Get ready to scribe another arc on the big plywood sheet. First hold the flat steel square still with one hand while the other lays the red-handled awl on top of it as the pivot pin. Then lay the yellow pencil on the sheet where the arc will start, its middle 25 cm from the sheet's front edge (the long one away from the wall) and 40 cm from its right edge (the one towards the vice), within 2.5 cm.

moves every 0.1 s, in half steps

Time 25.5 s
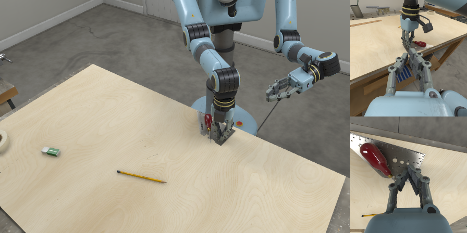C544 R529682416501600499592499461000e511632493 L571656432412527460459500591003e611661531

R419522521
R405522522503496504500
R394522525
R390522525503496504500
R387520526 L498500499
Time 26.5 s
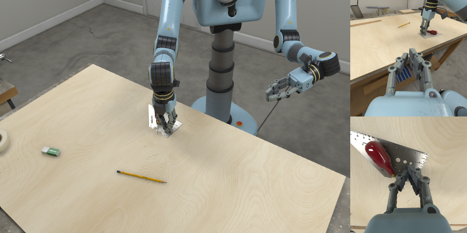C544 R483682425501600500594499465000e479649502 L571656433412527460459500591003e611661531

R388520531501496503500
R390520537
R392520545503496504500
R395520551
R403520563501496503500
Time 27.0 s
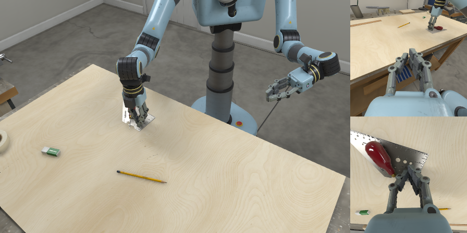C544 R455682435501600500595499468000e459650511 L571656432412527460459500591003e611661531

R414520576501494503500
R434520589
R460520599503494502500
R484520599503492502500
R503520589504492500500
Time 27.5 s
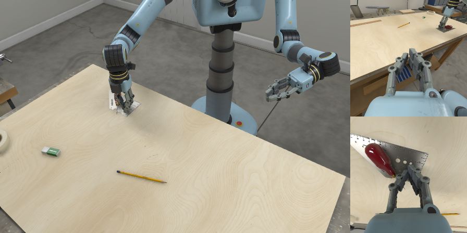C544 R441682455499600499596500472000e436649532 L571656432412527461459500591003e611661531

R511520570
R513520551
R511518534503498499500
hold
hold
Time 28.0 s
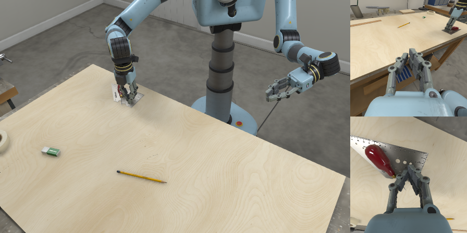C544 R443681466499600500597501474000e427645541 L571656432412527460459500591003e611661531

hold
R501500503499496502500 L498500499500500500540
R501478498497490505500 L498500499500500500540
R505452471489478512500 L498500499500500500540
R509436439480466519500 L501498503500500500540
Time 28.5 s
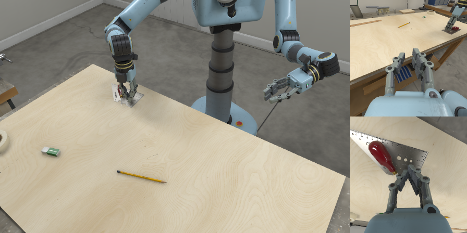C544 R443677464496600497598503481000e428645540 L570656432412527460459500591026e611661531

R514446405475456527500 L502500501500500500540
R518464382476452535500 L500500500500500500540
R522478370481450538500 L500500500500500500540
R526482368486448541500 L500500500500500500536
R526484368486448541500
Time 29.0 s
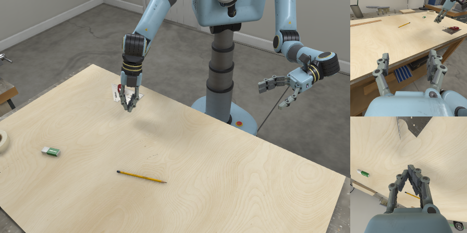C544 R447669439479595477595525516000e453654519 L570656432412528460459500591090e611661531

R527482366482448540500
R526482368478448538500
R526482368478446536500
R527482366478446536500
R529482367478446536500
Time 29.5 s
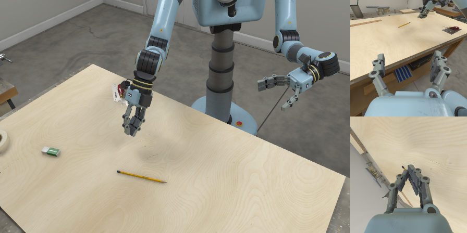C544 R454665402468579448563559551000e472650505 L570656432413528460459500591104e611661531

R529482374479448534500
R526484384481452530500
R524486401483460527500
R519488417484466521500
R516490438487474515500
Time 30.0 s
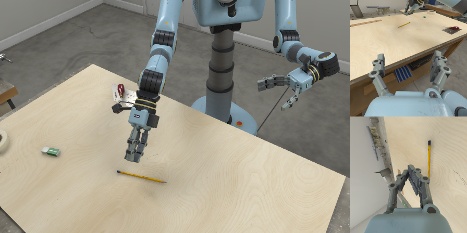C544 R460663374474563427525577558000e480637495 L570656432413528460459500591104e611661531

R510490457491480511500
R507494479496488507500
R502496492
hold
hold
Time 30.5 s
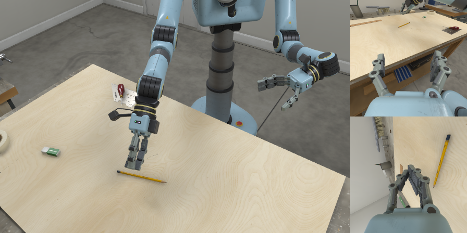C544 R462662368478559423516580557000e481631492 L570656432412527460459500591104e611661531

hold
hold
R499498502 L501498503
R501498503 L500498504
L500498504
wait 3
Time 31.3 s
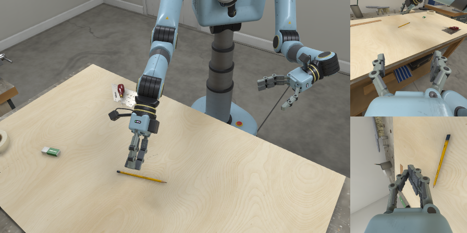C544 R462662368478559423516581557000e481632492 L570656433412528460459500591104e611661532

R499504502 L500504500
R499520502e499524502 L500518500e501520498
R499538502e498548499 L502538501e501540498
R500554500e498562499 L502552501e500554500
R500548500e498560499 L500548500e500552500
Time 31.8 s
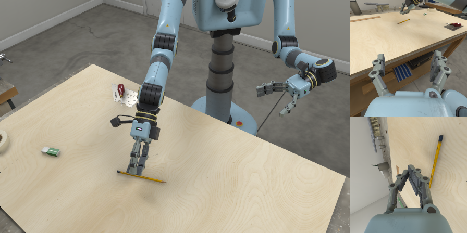C544 R462669368478559423516580557000e481639492 L571663433412528460459500591104e611668532

R499540502e498558499 L499538502e499548497
R499522502e498546499 L499524502e499538497
hold
L499496502
hold
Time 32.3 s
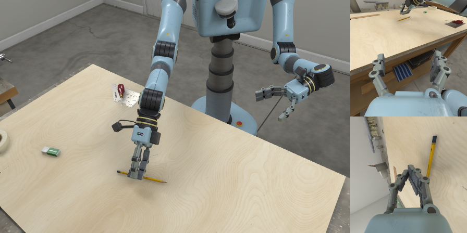C544 R462674368478559422516581557000e481648492 L570668433412527460459500591104e611675531

hold
hold
R504516500505500498500
R506530501511502497500 L502500501
R507534499512502495500
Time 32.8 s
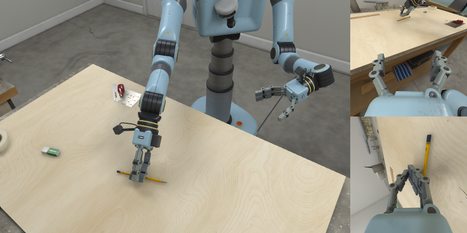C544 R462678368478563426517578561000e481646491 L570668433412528460459500591104e611675531

R504528500511502497500
R506516510514500496500
R509506525516500495500
R511500541523500492500
R513502551530500492500
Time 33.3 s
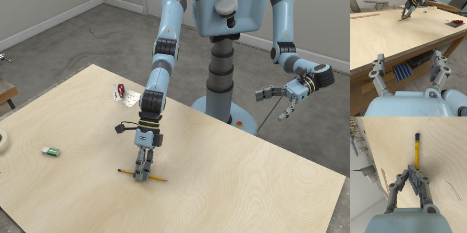C544 R464681374481574436521567571000e482643490 L570668433412527460459500591104e611675531

R516506562538500489500
R519508568544500488500
R520512571544500488500
R519510568544500488500
R518502570544500488500
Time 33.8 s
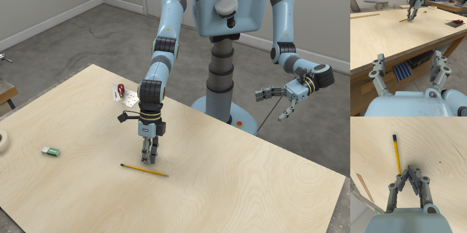C544 R469682390490593465526536590000e482641489 L570668433412527460459500591104e611675531

R517502567542500487500
R516502562538500489500
R514502553533500491500
R511502541525500493500
R506500526516500495500
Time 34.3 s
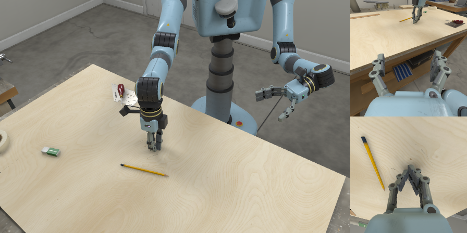C544 R473682403498600491527509596000e482635487 L570668433412527460459500591104e611675531

R502486513
R500472504505500498530
R502460508
R505460519505500498500
R507470525505500498500
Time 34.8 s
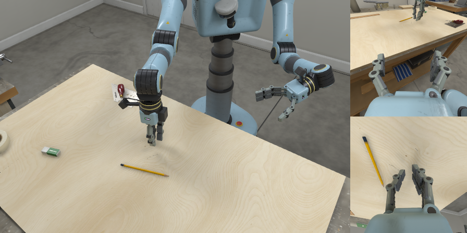C544 R474675406499600496527504596026e482633486 L570668433412527460459500591104e611675531

R506478522
R503490515
R501496507
hold
hold
R499498490496516495520
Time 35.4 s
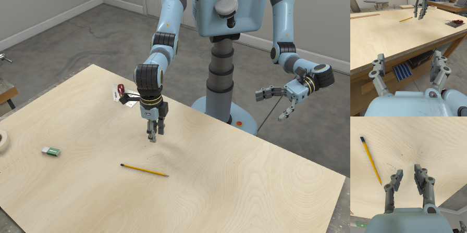C544 R474673408499600497527503596030e482635487 L570668433412527460459500591104e611675531

R496498479491532492500
R490498465483550486500
R491498454478564483500
R489498446472574480500
R488498443471578479500
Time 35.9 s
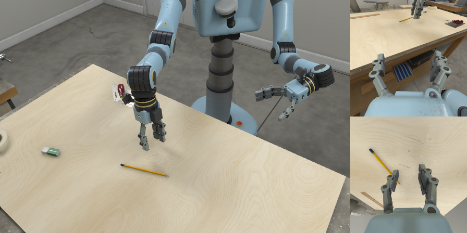C544 R473673399505598481567510573050e479634487 L570668433412528460459500591104e611675531

R486498444471580479500
R484496443471580479500
R487498442469580478500
R486498444469580478500
R486498444471580479500
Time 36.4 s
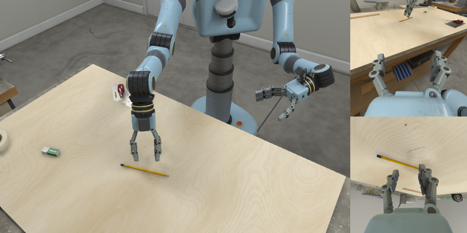C544 R469673384499589455599505509050e479636488 L570668433412528460459500591104e611675531

R485498446471578479500
R488506456473568483500
R491516472478554486500
R494526485486534492500
R500532496493516496500
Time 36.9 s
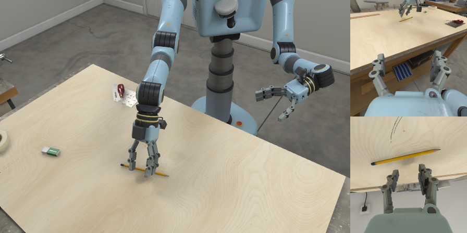C544 R466676375483581443590489458050e483634487 L570668433412528460459500591104e611675531

R502530501498506499500
R501522503
R501510503
hold
hold
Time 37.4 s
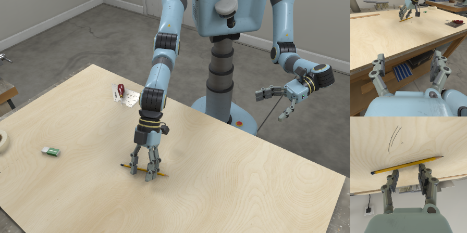C544 R466681375482580443589488455050e483636487 L570668433412527460459500591104e611675531

R505506512505498498500
R508508523511498497500
R512510536519498495500
R515510547525500493500
R516512557531500490500
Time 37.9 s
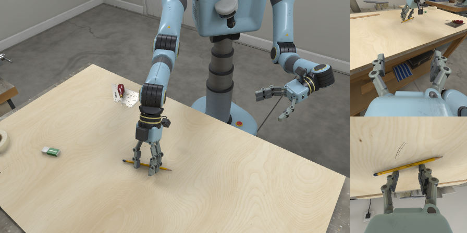C544 R468681382486587453589490455050e483638488 L570668433412527460459500591104e611675531

R519512564535500490500
R520514566538500489500
R521514565538500489500
R520514566538498489500
R521514565536498488500
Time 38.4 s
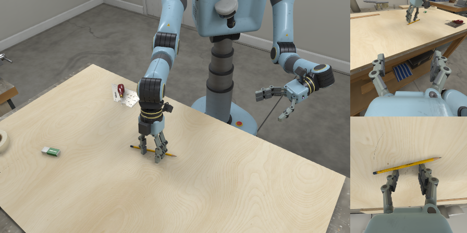C544 R472681395493597477588495453050e483635487 L570668433412527460459500591104e611675531

R519514561533498491500
R516514553530500492500
R513514542524500495500
R509510528516500495500
R505496516
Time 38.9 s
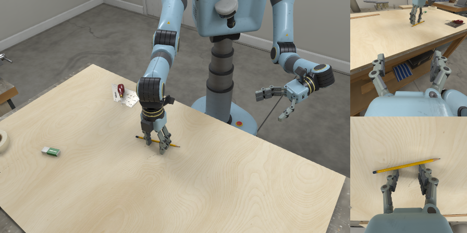C544 R475682405499600497588499452050e483633486 L570668433412527460459500591104e611675531

R502482505505506498500
R500474500503526499500
R503476504501548498480
R501484510501570498500
R499486513503584499500
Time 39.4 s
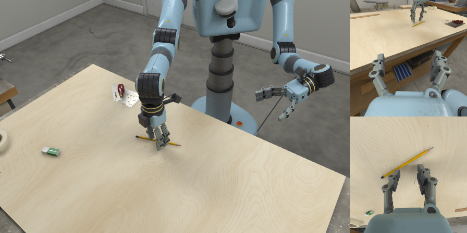C544 R475678406500600499570500428044e483630486 L570668433412527460459500591104e611675531

R501484514503594499500
R504486518503596499500
R505488519501594498500
R504490518501588498500
R503492515501572498500
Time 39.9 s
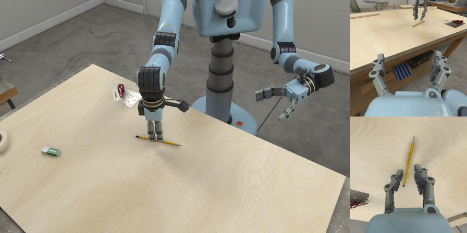C544 R476674410500600502489502401030e482635487 L570668433412527460459500591104e611675531

R501494510503554499500
R501496507503530499500
hold
hold
hold
R499514502500500500500
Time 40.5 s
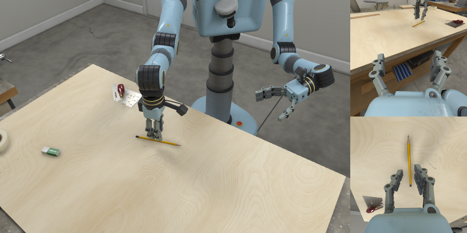C544 R476674412501600503471503404030e482636487 L570668433412527460459500591104e611675531

R497530501498502499500
R496540503498504499500
R497536501
R499528502500502500500
R499520502
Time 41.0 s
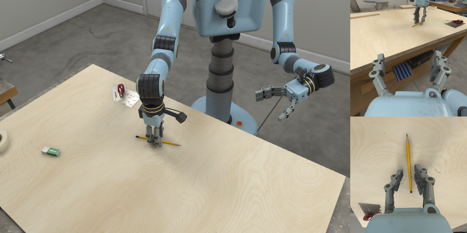C544 R476681412501600502469502405030e482640489 L570668433412528460459500591104e611675531

hold
hold
R501510503503500499490
R501510503503500499490
R501510503503500499472
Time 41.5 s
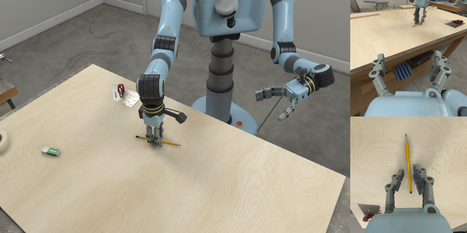C544 R476682411501600502469502405024e482640489 L570668433412527460459500591104e611675531

hold
hold
hold
hold
hold
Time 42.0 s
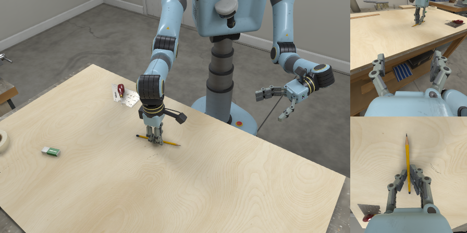C544 R476682411501600502469502405006e482640489 L570668433412527460459500591104e611675531

hold
hold
R496490507
R485470510
R454458517505500498500
R425460527511498497500
